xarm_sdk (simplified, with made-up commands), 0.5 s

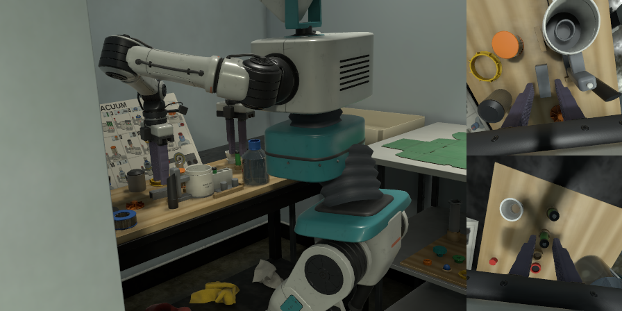R 442 -189 85, 0 0 -100, -100 4 0, 33. L 474 145 77, 0 0 -100, -93 35 0, 42. Base. Camera -576 1148 512, 59 -76 -25, -80 -60 -6
right.set_servo_cartesian([441.7, -189.2, 84.6, 180.0, -0.1, -92.1])
right.set_gripper_position(221)
left.set_servo_cartesian([474.3, 144.6, 77.0, -179.8, -0.1, -110.8])
left.set_gripper_position(281)
base.move(0.0, 0.0, 0.0)

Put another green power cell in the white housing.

right.set_servo_cartesian([441.7, -189.1, 84.6, 180.0, 0.0, -92.1])
right.set_gripper_position(2)
base.move(-0.2, 0.0, 0.0)
